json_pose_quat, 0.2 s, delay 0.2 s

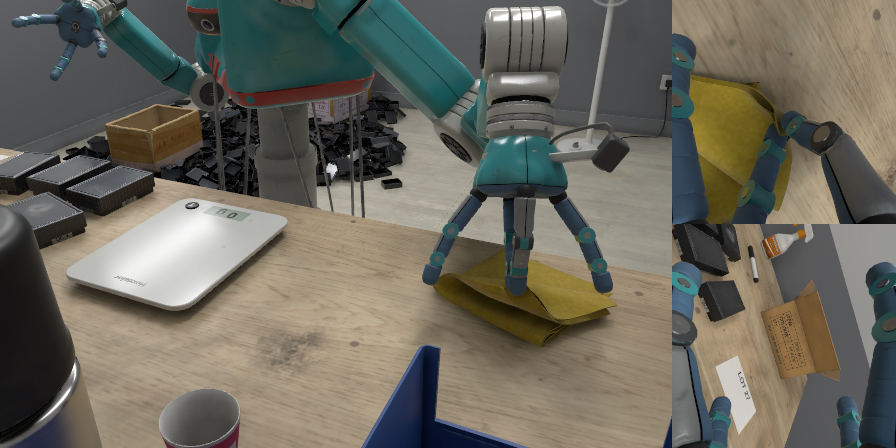R 374 -70 1072, 32 94 -10, 88 -26 38, 126, tips 0 -73 123, 72 0 123, 0 72 123, -72 0 123. L -30 743 960, 22 44 -87, 37 79 49, 0, tips 0 7 126, 76 0 122, 0 -6 128, -76 0 122. Camera 270 1145 1263, -28 -85 -46, -95 32 -3
{"right": {"position": [0.374, -0.070, 1.072], "rotation": [0.273, -0.508, -0.542, -0.611], "gripper": 0.126, "thumb": [0.000, -0.073, 0.123], "index": [0.072, 0.000, 0.123], "middle": [0.000, 0.072, 0.123], "ring": [-0.072, 0.000, 0.123]}, "left": {"position": [-0.030, 0.743, 0.960], "rotation": [0.059, 0.212, 0.944, 0.248], "gripper": 0.000, "thumb": [0.000, 0.007, 0.126], "index": [0.076, 0.000, 0.122], "middle": [0.000, -0.006, 0.128], "ring": [-0.076, 0.000, 0.122]}}

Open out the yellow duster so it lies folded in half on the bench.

{"left": {"position": [0.010, 0.751, 0.960], "rotation": [0.093, 0.336, 0.905, 0.243], "thumb": [0.000, -0.008, 0.117], "index": [0.075, 0.000, 0.122], "middle": [0.000, 0.018, 0.116], "ring": [-0.075, 0.000, 0.122]}}
